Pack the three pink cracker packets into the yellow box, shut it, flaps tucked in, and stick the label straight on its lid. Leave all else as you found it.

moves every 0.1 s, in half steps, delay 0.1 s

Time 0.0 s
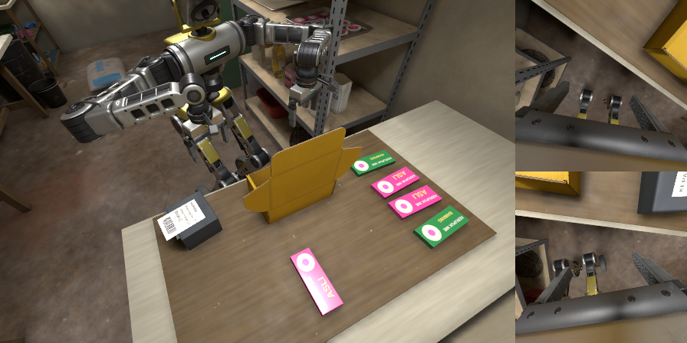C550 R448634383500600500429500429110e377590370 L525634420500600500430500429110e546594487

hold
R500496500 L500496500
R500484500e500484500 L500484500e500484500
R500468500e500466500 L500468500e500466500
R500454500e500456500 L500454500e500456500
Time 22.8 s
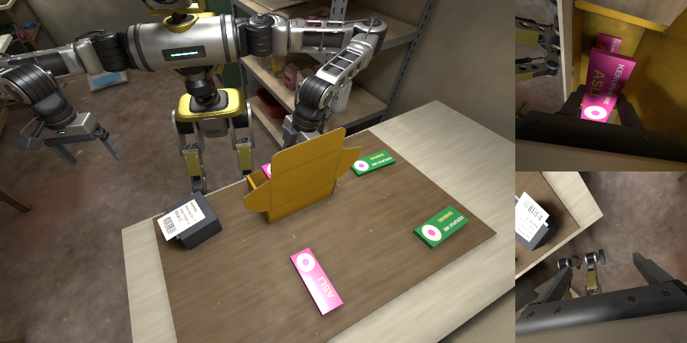C550 R379609354500600500400500492110e318565389 L508631360477597489542500409056e565573424

L500526500
hold
hold
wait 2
L500532500
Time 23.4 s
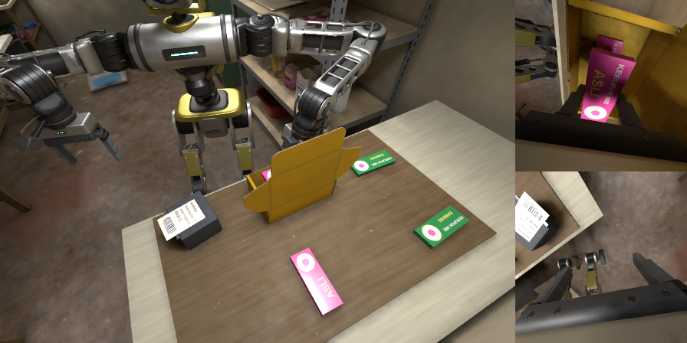C550 R379609354500600500400500492110e318565389 L508636360477597489542500409056e565575423

L500566500
L500578500
L500570500
L500554502
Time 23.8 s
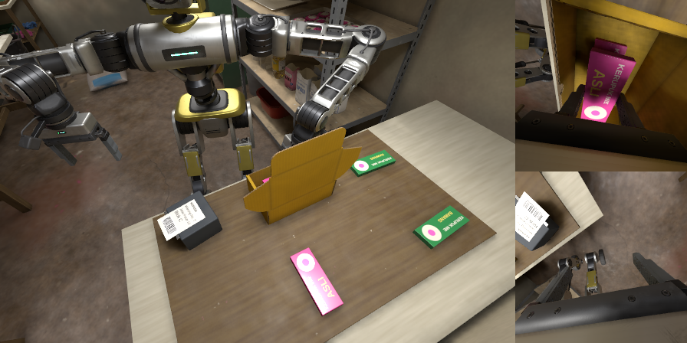C550 R380609354500600500400500492110e318565389 L508647360477597489542500409056e564578421

L500536500
L500518500
L500504500
hold
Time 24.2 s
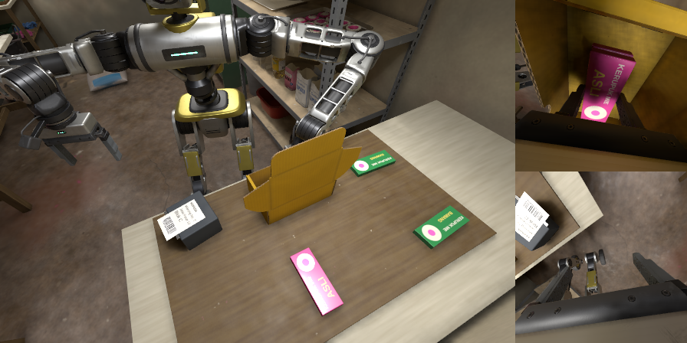C550 R380609354500600500400500492110e318565389 L508656360477597489542500409056e563580419

hold
L500500500500500500522
hold
hold
hold
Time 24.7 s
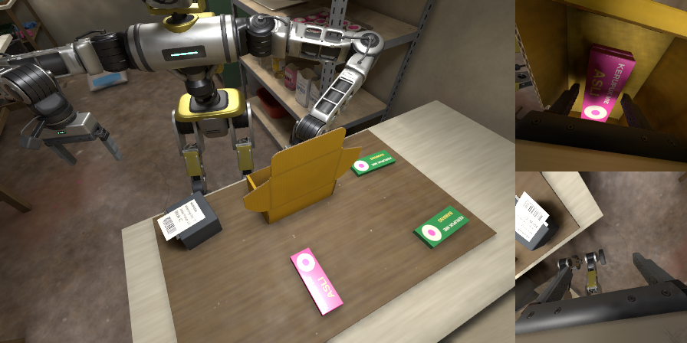C550 R379609354500600500400500492110e318565389 L508656360477597489542500409078e563580420

L500496500
L500474500
L498448500500502500500
L490434499498512498500
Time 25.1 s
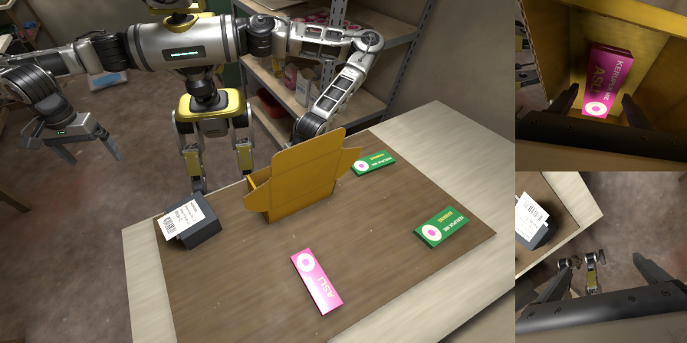C550 R380609354500600500400500492110e318565389 L508652360477597489542500409078e564579420

L482430495494524494500
L465438492491540488500e492484466
L453452491489556483500
L449468489489564481500
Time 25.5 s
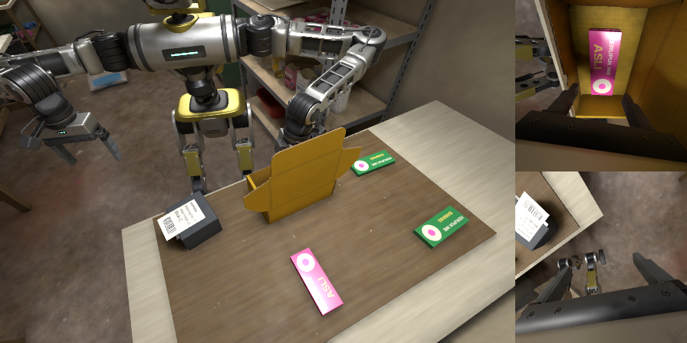C550 R380609354500600500400500492110e318565389 L502638359480597489519493402078e563576418

L447480487489564483500
L443490485489564483500
L441496485491564480500
L441498483493566480500
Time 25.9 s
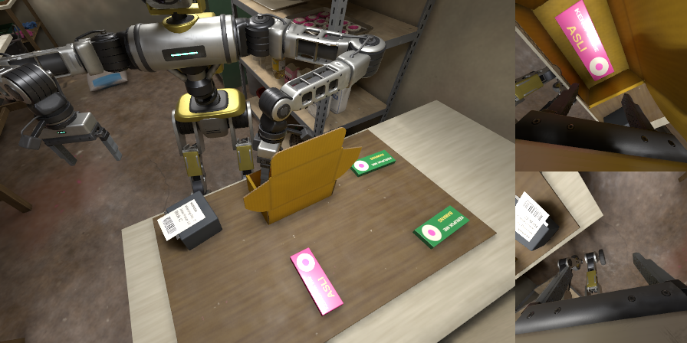C550 R380609354500600500400500492110e318565389 L490634356489599488468485406078e558576403

L443498481493566482500e450494431
L443498479493566482500e448488435
L443498477495566484500
L445498479495566484500
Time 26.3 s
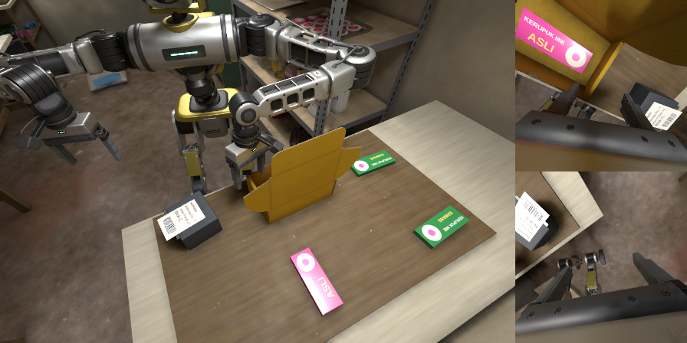C550 R380609354500600500400500492110e318565389 L477634352497599487425489435078e547574388

L447498481495564484500
L449496481495560486500
L449496481497554490500
L455498485498538494500
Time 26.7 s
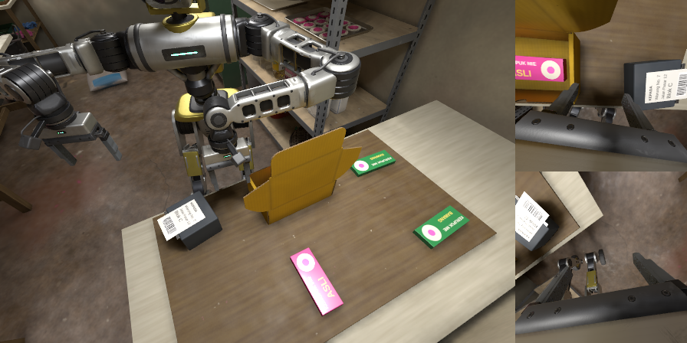C550 R379609354500600500400500492110e318565389 L465633347501599484403498477078e535573377

L463500488498520496500
L480500493498508498500
L494500496500502500500
hold
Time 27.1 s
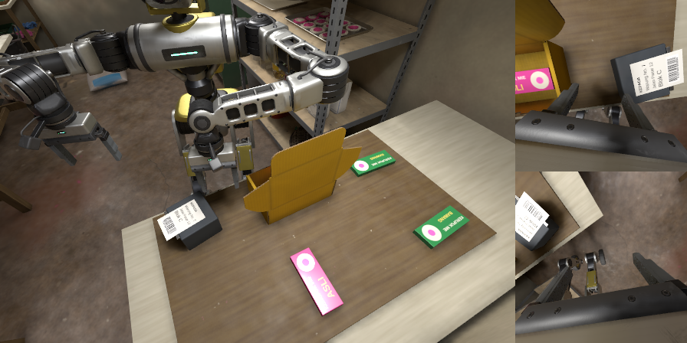C550 R379609354500600500400500492110e318565389 L459633345502598483400500492078e528572372

hold
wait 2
B499500502
B499500510
B500500520
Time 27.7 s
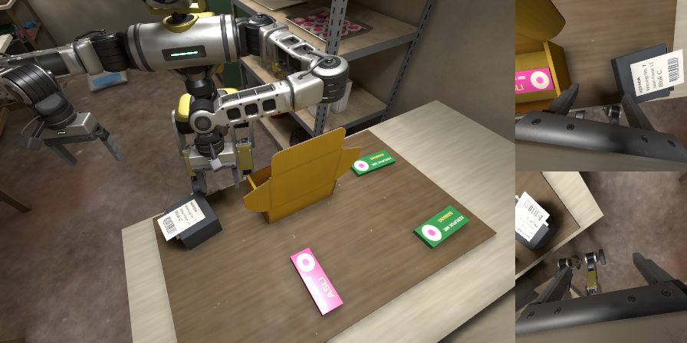C550 R380609354500600500400500491110e318565389 L459633345501599483400500491078e528572373

B500500530
R502500498 B500500540
B500500549
R502500500 B500500557
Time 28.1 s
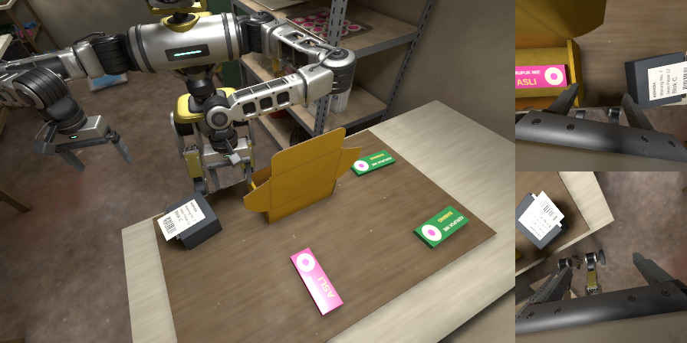C550 R388609350500600500402500483110e323565379 L468633348503599483402500483078e534572381

L502500500 B500500564
B500500569
B500500573
B500500576
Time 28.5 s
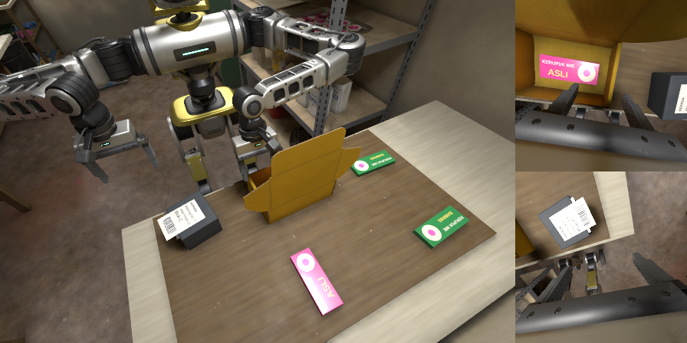C550 R410609342500600500408500461110e338565359 L489633357506599484408500461078e544572401

L500500502 B500500578
B500500577
B500500576
R500500500 B500500573
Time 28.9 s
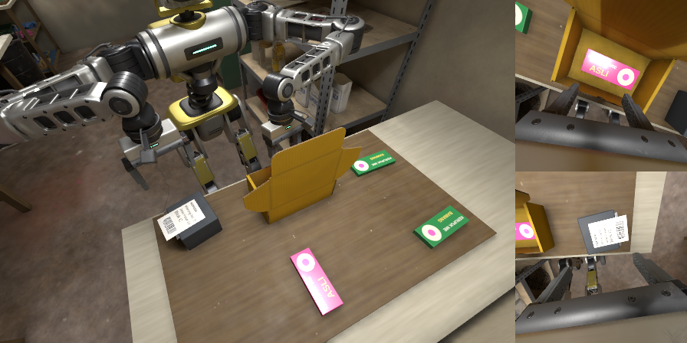C550 R436609339500600500420500441110e362565338 L508633373510599486420500441078e552572429

B500500569
B500500563
B500500556
B500500548
